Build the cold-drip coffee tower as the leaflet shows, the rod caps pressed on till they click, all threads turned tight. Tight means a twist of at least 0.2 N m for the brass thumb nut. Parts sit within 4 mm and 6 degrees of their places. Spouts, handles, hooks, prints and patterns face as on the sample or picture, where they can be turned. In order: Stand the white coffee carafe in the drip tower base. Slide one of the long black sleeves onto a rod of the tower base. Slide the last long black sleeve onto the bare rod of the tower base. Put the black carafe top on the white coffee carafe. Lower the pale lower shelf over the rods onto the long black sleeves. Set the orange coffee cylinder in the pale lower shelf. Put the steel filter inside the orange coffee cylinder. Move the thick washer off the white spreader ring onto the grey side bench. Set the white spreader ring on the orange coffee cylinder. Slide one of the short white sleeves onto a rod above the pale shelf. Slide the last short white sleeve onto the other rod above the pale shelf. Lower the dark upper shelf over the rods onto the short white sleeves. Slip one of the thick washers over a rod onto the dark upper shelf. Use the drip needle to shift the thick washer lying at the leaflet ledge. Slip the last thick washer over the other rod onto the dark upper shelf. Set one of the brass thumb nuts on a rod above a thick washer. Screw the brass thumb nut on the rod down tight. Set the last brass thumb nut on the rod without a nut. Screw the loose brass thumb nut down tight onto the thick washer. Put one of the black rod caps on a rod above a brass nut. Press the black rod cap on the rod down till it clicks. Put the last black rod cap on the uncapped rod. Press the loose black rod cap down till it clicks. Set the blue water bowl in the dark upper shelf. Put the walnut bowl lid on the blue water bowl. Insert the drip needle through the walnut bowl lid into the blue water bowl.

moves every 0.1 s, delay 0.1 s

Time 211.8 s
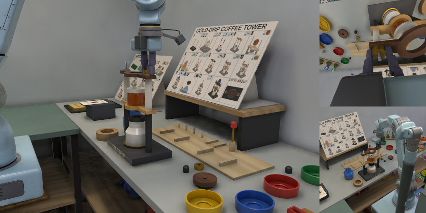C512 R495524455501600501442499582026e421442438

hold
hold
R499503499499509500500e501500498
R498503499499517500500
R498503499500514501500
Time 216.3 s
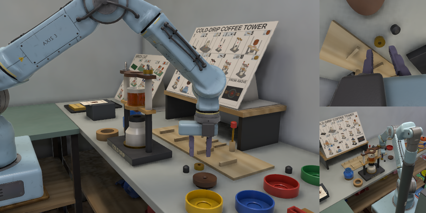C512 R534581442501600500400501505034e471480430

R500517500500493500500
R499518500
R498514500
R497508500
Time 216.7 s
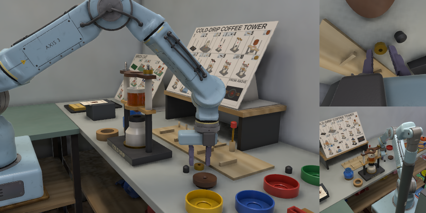C512 R533587441500600500400500498034e473483429

R498504500
R499502500
hold
hold
R500500500500500500485
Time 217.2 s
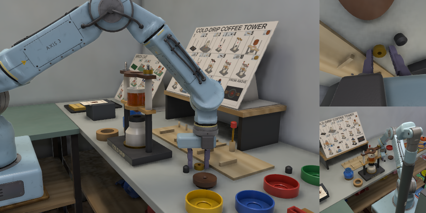C512 R533589442501600500400501498034e473484430

hold
hold
hold
hold
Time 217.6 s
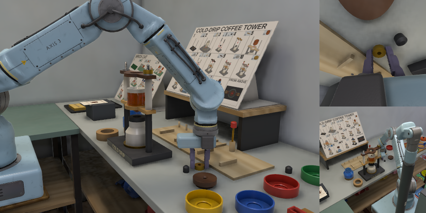C512 R533589442501600500400501498027e473484430

hold
R500496500500500500490
R500490500
R499480505500499500500
R497469513500496500500
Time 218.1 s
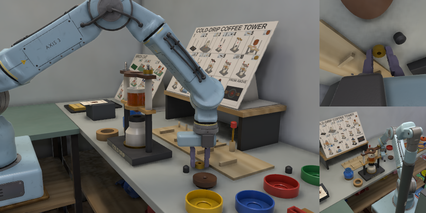C512 R533586442500600500400500498027e471481430

R495461521500492500500
R492457527500487500500e483477507
R490456531500484500500e482478507
R489457532500482501500e482479509
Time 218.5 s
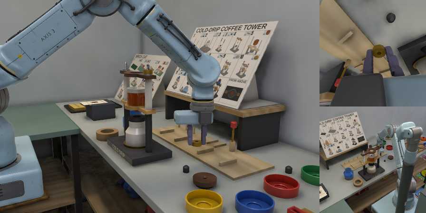C512 R530569452501600500401501483027e464471433

R487458533500481501500e482480510
R485459532500482500500e481481510
R483460532500482500500e480483509
R481461533500482500500e480484509
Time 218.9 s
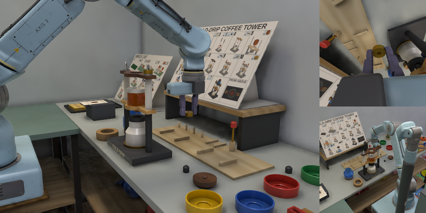C512 R525553464500600500408500460027e458464437

R479462532500482500500e480484508
R476461532500482500500e480484508
R473462530500482500500
R471465528500482500500
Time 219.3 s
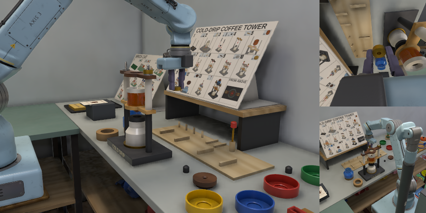C512 R514533480500600500425501434027e446455441

R467466527500481500500
R463469525500482500500
R459473521500482501500
R454478517500482501500
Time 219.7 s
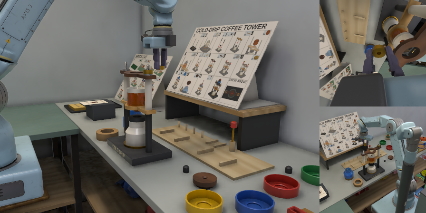C512 R498519491501600500446501416027e434448442

R453485513500482500500
R454493508500484500500
R462498505500487501500
R475501503500491501500
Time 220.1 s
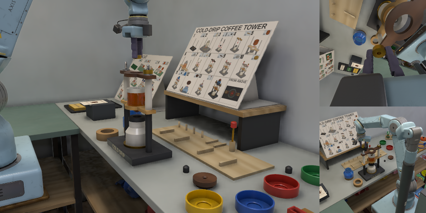C512 R478514496500600500469500405027e421442441

R487503502
R495502501500498500500
R499500501
hold
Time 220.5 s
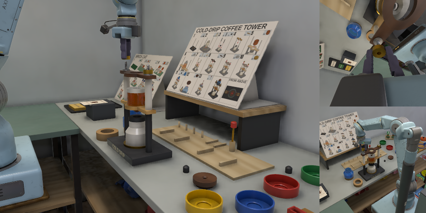C512 R473515496500600500476500403027e419441440

hold
R500502499
R500504499
R500504499
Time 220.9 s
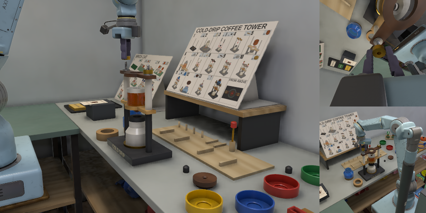C512 R473515496500600500476500403027e419441440

R500504500
R500504500
R500504500
R500505500
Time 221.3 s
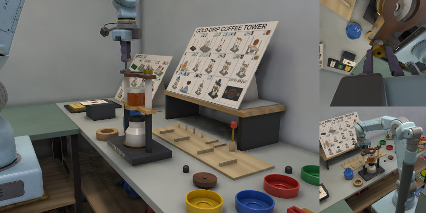C512 R473517496500600500476500403027e419441440

R500508500
R500509500
R500509500
R500507500
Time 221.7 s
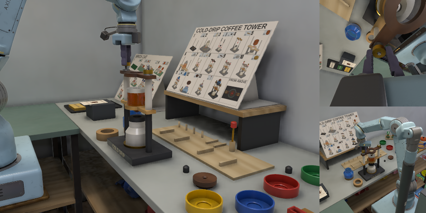C512 R473520496500600500475500403027e420442441

R500504500
hold
hold
R501501500500510500500
R503501499500522500500e502500500
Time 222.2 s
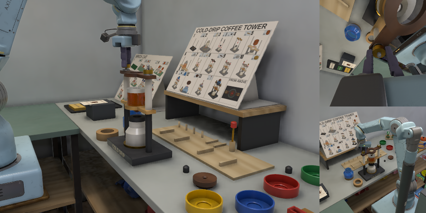C512 R473522496500600500475500403026e421442441

R504501498500535500500
R504501497500544500500
R504501496500549500500
R503501496500549500500
